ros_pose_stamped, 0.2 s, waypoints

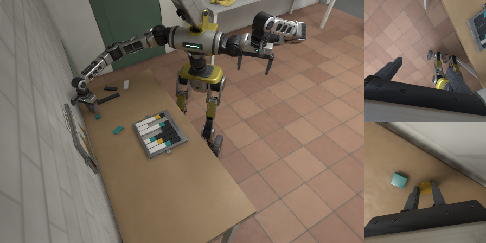R 486 -533 18, 0 0 -100, 1 -100 0, 29. L 301 349 377, 0 0 -100, 0 -100 0, 110. Base. Camera 1160 377 975, -60 -27 -75, -36 93 -5
right_pose: {position: {x: 0.4860, y: -0.5326, z: 0.0176}, orientation: {x: -1.000, y: -0.003, z: -0.001, w: 0.002}}
right_gripper: {position: 0.0289}
left_pose: {position: {x: 0.3011, y: 0.3491, z: 0.3770}, orientation: {x: 1.000, y: 0.001, z: 0.000, w: 0.001}}
left_gripper: {position: 0.1100}
base: {forward: 0.0000, left: 0.0000, turn_left: 0.000}

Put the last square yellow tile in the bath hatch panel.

right_pose: {position: {x: 0.4860, y: -0.5321, z: 0.0281}, orientation: {x: -1.000, y: -0.003, z: -0.002, w: 0.002}}
right_gripper: {position: 0.0189}
base: {forward: -0.0002, left: -0.0001, turn_left: 0.000}
